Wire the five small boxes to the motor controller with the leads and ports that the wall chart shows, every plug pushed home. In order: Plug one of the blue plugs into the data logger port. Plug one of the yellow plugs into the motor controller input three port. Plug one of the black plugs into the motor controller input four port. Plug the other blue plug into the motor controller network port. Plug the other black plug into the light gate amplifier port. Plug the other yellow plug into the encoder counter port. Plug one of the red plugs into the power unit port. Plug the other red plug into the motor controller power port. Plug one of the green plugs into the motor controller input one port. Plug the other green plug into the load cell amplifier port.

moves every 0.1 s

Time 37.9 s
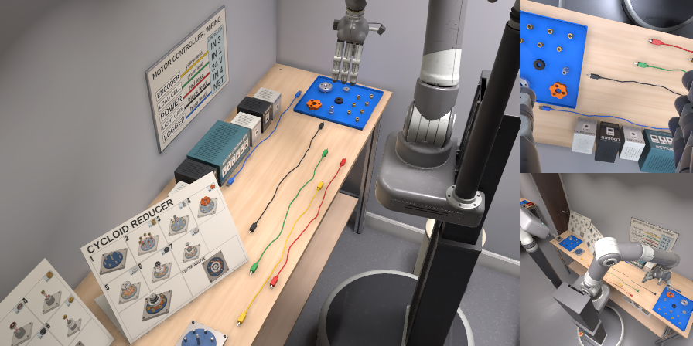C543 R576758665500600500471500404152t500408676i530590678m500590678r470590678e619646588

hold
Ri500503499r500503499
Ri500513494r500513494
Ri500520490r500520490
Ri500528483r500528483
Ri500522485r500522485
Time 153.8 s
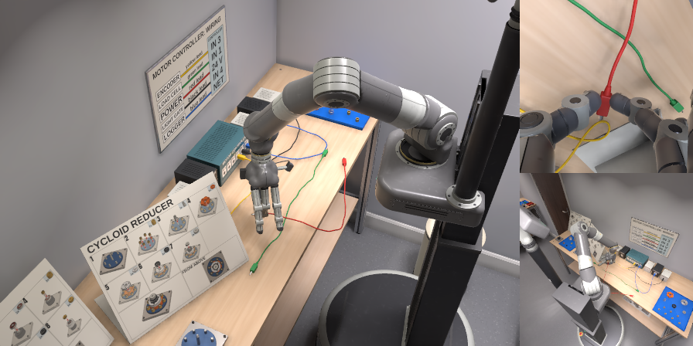C543 R500820553499597476527477407008t500482675i530603674m500514677r470594676e544680518

R487503527496517501500
R484504526496517501500
R482504525497518501500
R481504524497518501500
R478504523496517501500e487511519
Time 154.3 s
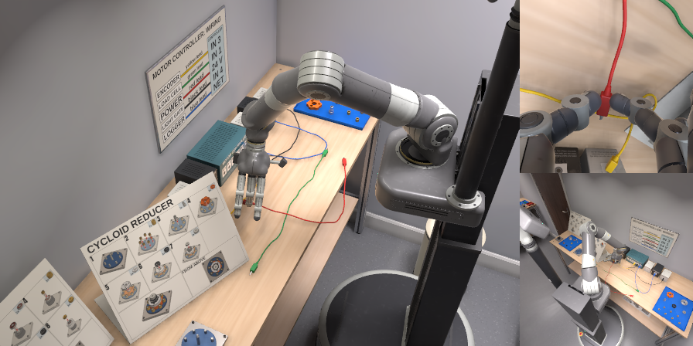C543 R490822568488595471492470405008t500482675i530603674m500514677r470594676e537684531

R474504524496515501500
R473503522498511501500
R475502516499506501500
R482500510
hold
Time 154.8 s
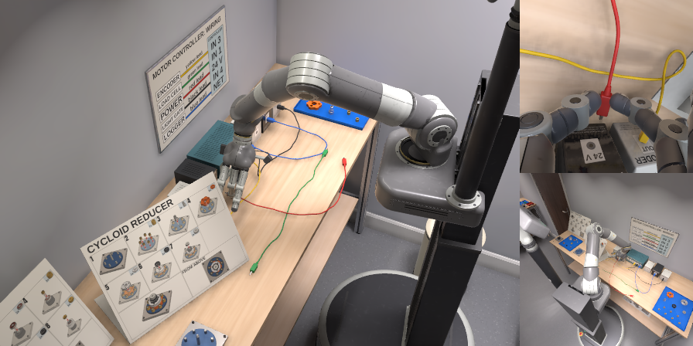C543 R478823577483594470479467408008t500482675i530603674m500514677r470594676e531690539

R499500501
hold
hold
R490500505500501501500
R481500509
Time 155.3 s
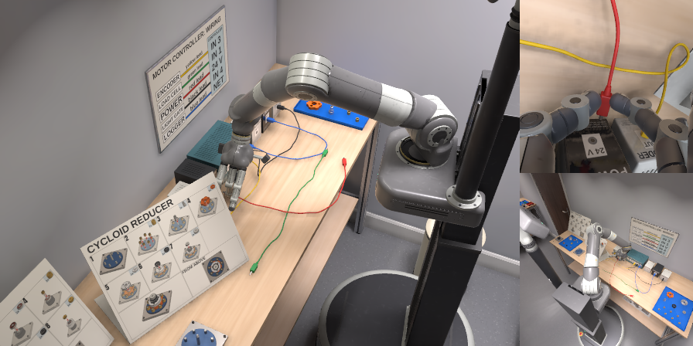C543 R475823578482594470478466408008t500482675i530603674m500514677r470594676e531691540

R480500510500501500500
R482500508
R486500506
R490500505
R493500504
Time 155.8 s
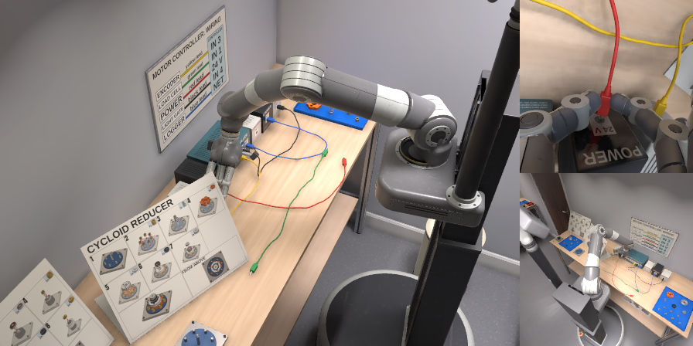C543 R467824582482594470478467408008t500482675i530603674m500514677r470594676e528695544

R494500504
R492500503
R491500503
R492499503
hold
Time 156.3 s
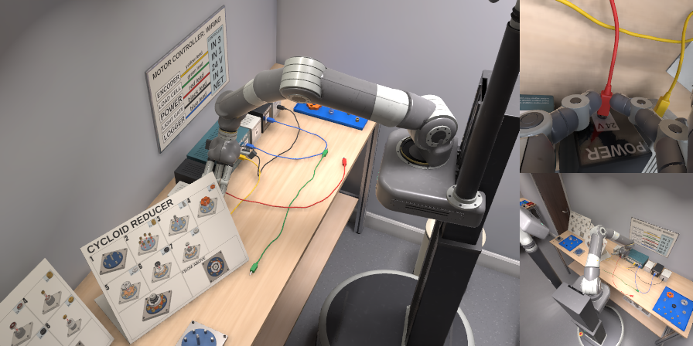C543 R466824583483594470478466408008t500482675i530603674m500514677r470594676e527696546

hold
R495500501t500513495i500504498m500482493
R496500501t500504499i500502499m500494498
R497499501t500499500i500499500m500501500
R498499500t500498500i500498501m500502500
hold
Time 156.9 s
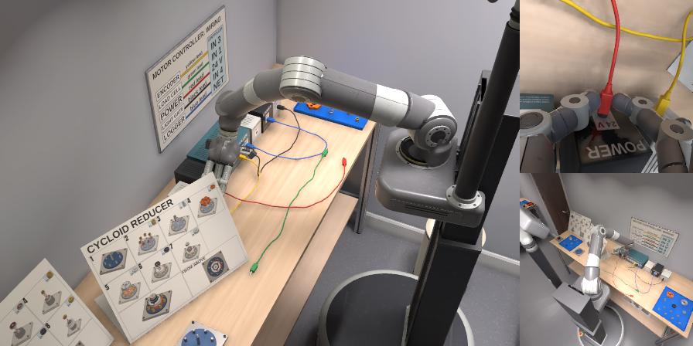C543 R466824583482594470478466408012t500481675i530602674m500516678r470594676e527696545

R501500498501501501500
R504501495502504504500t500499500i500503498r500504498
R507502492503507506500e507491482
R509503490504508507500
R508503491504507507500i500517488r500528482
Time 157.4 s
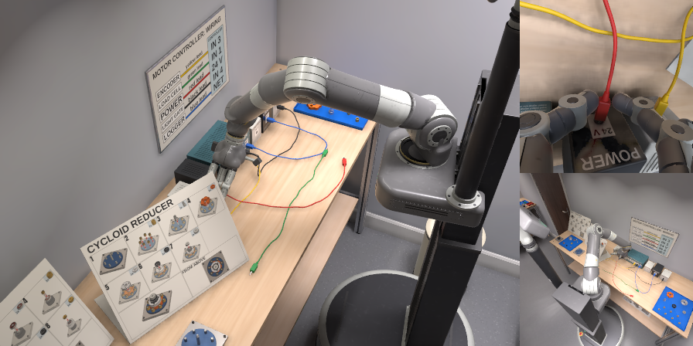C543 R468824580472593476472468409014t500479676i530605672m500517678r470597675e530692539

R505502495502504504500t500504499i500517487m500495498r500525484
R502502498t500508498i500508494m500489496r500513492
Rt500514495i500498501m500480492r500496503
R499501500t500519492i500492506m500474487r500492506
Ri500492506m500477488r500492506
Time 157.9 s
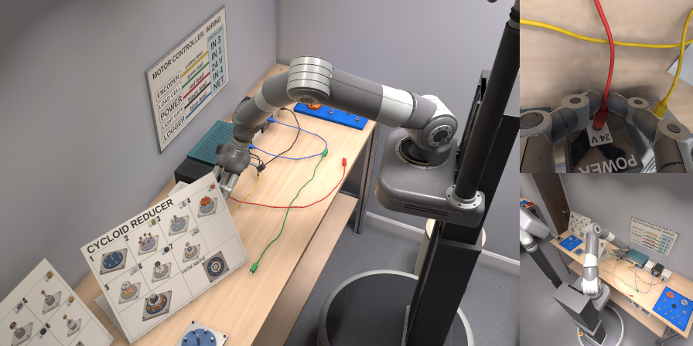C543 R469825579468592479470469410003t500483675i530615665m500509675r470615665e531691537

R498499501t500520491i500492505m500475487r500492505
R495498501i500492505r500492505
R493497502i500492505r500492505
R490496502i500492505r500492505
R488496503i500493504
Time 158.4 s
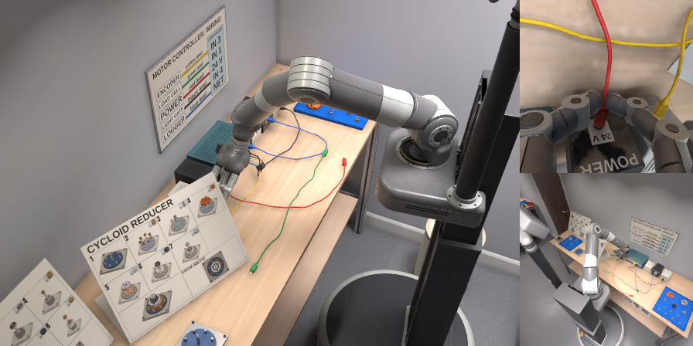C543 R469825580469593479469469410002t500483675i530603673m500508675r470603673e531691537

R488496503
R489496502
hold
Ri500498501m500476487
hold
hold
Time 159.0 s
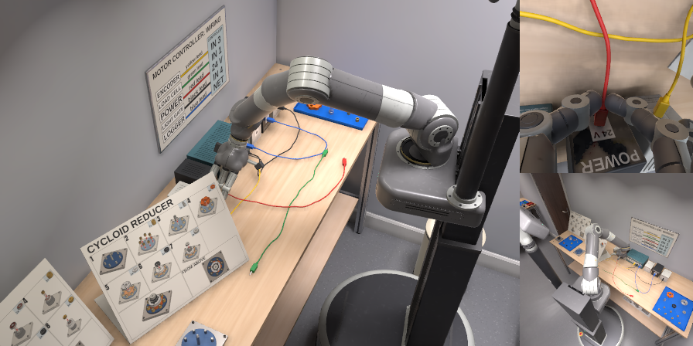C543 R468825580469593479469469410002t500483675i530598675m500508675r470600675e531692538

R494498501
R498499500
R499498500t500514494i500507496m500484492r500506496
R499498500t500504498i500519488m500499499r500513492
R499498500t500497501i500521487m500509503r500522484
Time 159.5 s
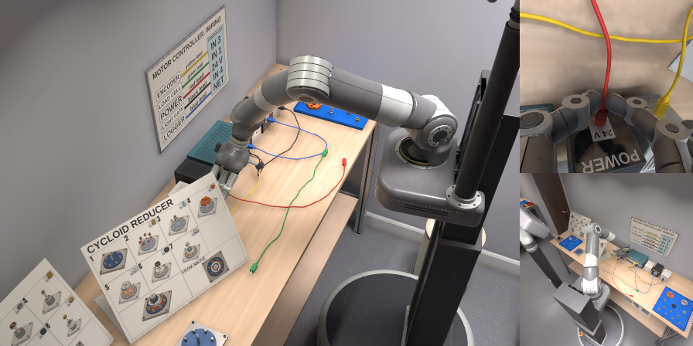C543 R469825580468592479469469410003t500483675i530604672m500509675r470605672e531691538

R500496500t500495501i500516489m500511503r500519486
R503492500i500512490m500511503r500513489
R508488500t500494501m500508501r500506495
R516486499500501500500t500495500
R522485500501503499500t500497500
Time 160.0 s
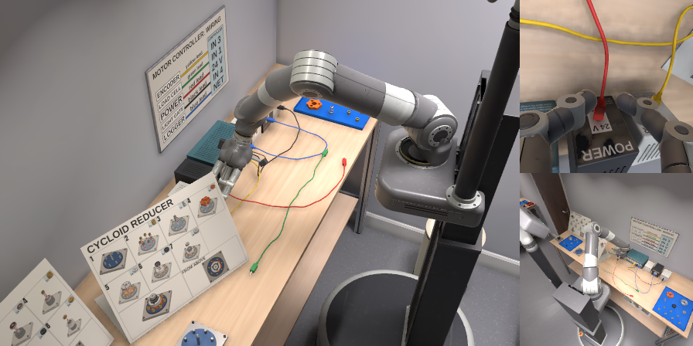C543 R472820580468592479469469410022t500476676i530624657m500522678r470624657e534686537

R532490508502507497500e512485492
R542498516502511495500e509489494
R546501521502513495500e508490498
R546501522501514495500e507491501
R546500522501514494500e505492502
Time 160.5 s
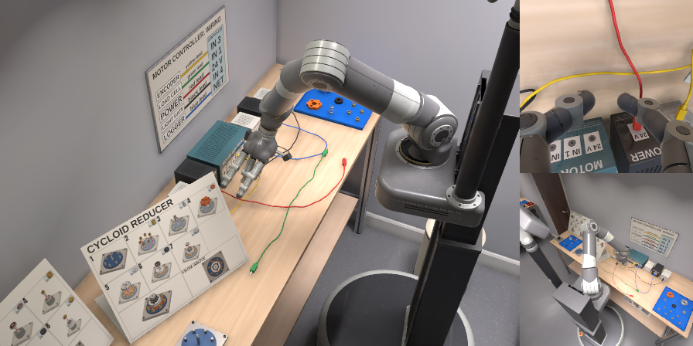C543 R494818588471595488450474418024t500475676i530625657m500523678r470625657e540679535

R547501522502513494500e504494503
R546501521501513494500e503495504
R546500522501513494500e502496505
R546500522501513494500e501497507
R547501522501513494500e499499509
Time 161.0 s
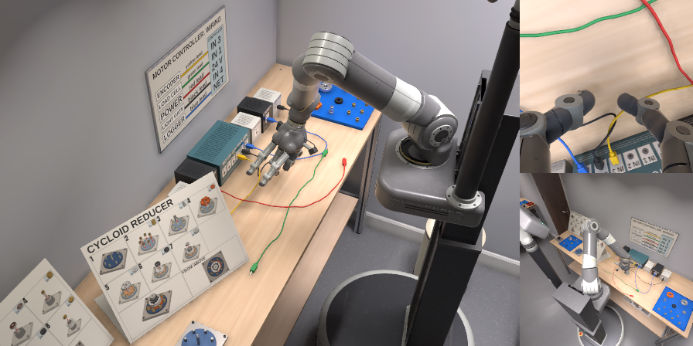C543 R520818600479598496428482433024t500475676i530625657m500523678r470625657e541676538

R547501522501513494500e497500511
R546501522500513494500e496502514
R546501522500513494500e495503517
R546501522500513494500e494505519
R546500523499514494500e493507521
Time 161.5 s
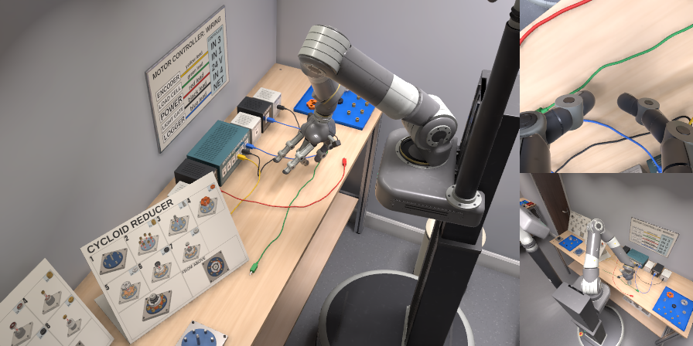C543 R546818612488599501412490453024t500475676i530625657m500523678r470625657e539676547

R546501523499514494500
R546504522499513494500
R544506521499513494500
R536507518499511495500
R526506513500508496500
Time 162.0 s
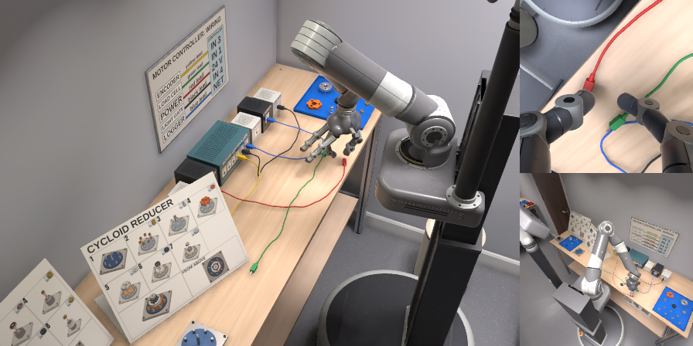C543 R570821623498600500403498476024t500475676i530625657m500523678r470625657e535682564

R513503506500504498500
R504501501
hold
hold
R499508500500499500500e494509501
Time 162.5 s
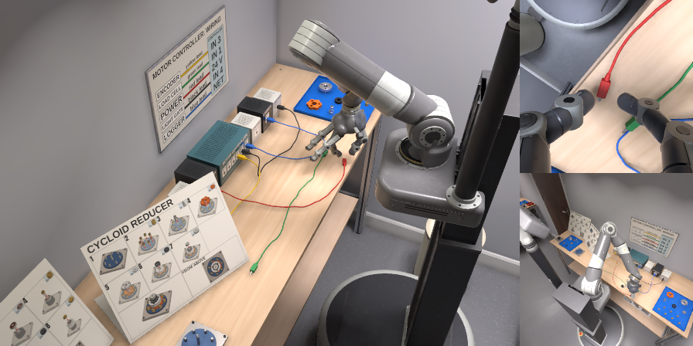C543 R574822625500600500402500480024t500475676i530625657m500523678r470625657e535683566

R498517499500497500500
R498520499
R499519500500498500500
R500516500
R500512500
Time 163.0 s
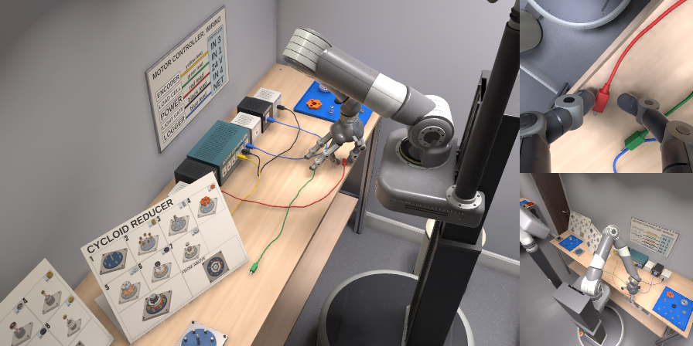C543 R573831625500600499403500476024t500475676i530625657m500523678r470625657e531691571

R500507500
hold
Rt500504500m500495500
hold
hold
